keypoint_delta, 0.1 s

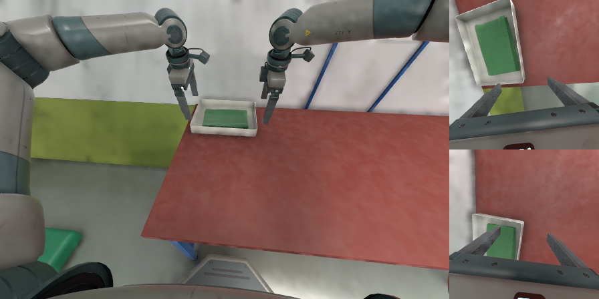R 161 325 529, 2 98 21, -9 21 -97, 128. L -135 326 555, 3 98 21, -9 21 -97, 128. Base. Head 5 47. Camera 521, 0 73 68, 100 0 0

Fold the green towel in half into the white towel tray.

R524488476501508491501495489 L487488481497496484498508495 B500500500
